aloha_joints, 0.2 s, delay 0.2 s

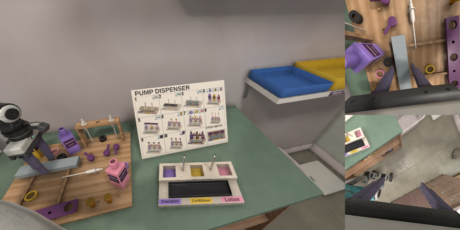R joints 17 117 10 112 -55 104 -155, 297 -412 387, 0 0 -100, 0 -100 0, 128. L joints 105 109 -119 89 85 -75 -68, 242 648 50, 0 0 -100, -77 -64 0, 59. Torso joints 395. Base. Head 26 38. Camera 148 38 577, 71 34 -62, 44 -90 0
[1.832, 1.895, -2.082, 1.552, 1.489, -1.311, -1.185, 0.46, 0.290, 2.034, 0.180, 1.947, -0.957, 1.820, -2.713, 1.00, 0.395, 0.000, 0.000, 0.000, 0.453, 0.663]

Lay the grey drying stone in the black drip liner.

[1.853, 1.894, -2.111, 1.547, 1.483, -1.299, -1.186, 0.23, 0.294, 2.026, 0.171, 1.955, -0.964, 1.816, -2.709, 1.00, 0.398, 0.000, 0.000, 0.000, 0.452, 0.663]
